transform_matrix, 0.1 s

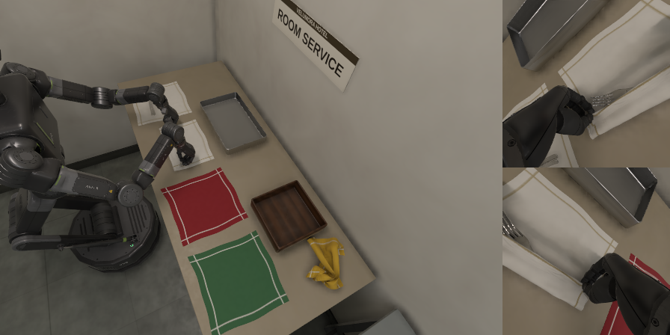R 503 -117 828, -44 0 -90, 90 -1 -44, 0, tips 12 48 121, 18 57 125, 4 56 126, -12 50 122, -28 52 110. L 503 118 829, -44 0 -90, -90 0 44, 0, tips 20 -48 121, 26 -57 126, 5 -48 122, -13 -48 121, -28 -50 110. Base. Camera 403 -901 1875, 31 47 -82, 89 -45 8
right matrix: 0.007 0.897 -0.443 0.503 1.000 -0.007 0.001 -0.117 -0.002 -0.443 -0.897 0.828; gripper: 0.000; thumb: 0.012 0.048 0.121; index: 0.018 0.057 0.125; middle: 0.004 0.056 0.126; ring: -0.012 0.050 0.122; little: -0.028 0.052 0.110
left matrix: -0.002 -0.898 -0.440 0.503 -1.000 0.002 0.000 0.118 0.000 0.440 -0.898 0.829; gripper: 0.000; thumb: 0.020 -0.048 0.121; index: 0.026 -0.057 0.126; middle: 0.005 -0.048 0.122; ring: -0.013 -0.048 0.121; little: -0.028 -0.050 0.110
base: 0.000 0.000 0.000

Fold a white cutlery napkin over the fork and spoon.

right thumb: 0.018 0.068 0.110; index: 0.020 0.039 0.118; middle: 0.005 0.047 0.121; ring: -0.012 0.051 0.122
left matrix: -0.002 -0.898 -0.440 0.504 -1.000 0.001 0.001 0.118 0.000 0.440 -0.898 0.829; thumb: 0.019 -0.069 0.110; index: 0.020 -0.039 0.118; middle: 0.005 -0.046 0.121; ring: -0.013 -0.049 0.121; little: -0.028 -0.051 0.110
